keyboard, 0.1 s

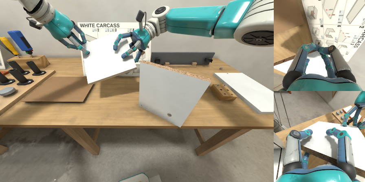R -58 135 358, -74 47 -49, -39 30 87, 51, tips 0 -33 123, 32 0 123, 0 32 123, -32 0 123. L -231 113 417, 23 78 59, -60 -36 71, 38, tips 0 1 119, 8 0 121, 0 -50 122, -6 0 122. Base. Head -15 42. Camera 322, 0 67 74, 100 0 0

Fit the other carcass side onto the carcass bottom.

R> f1 L> x15
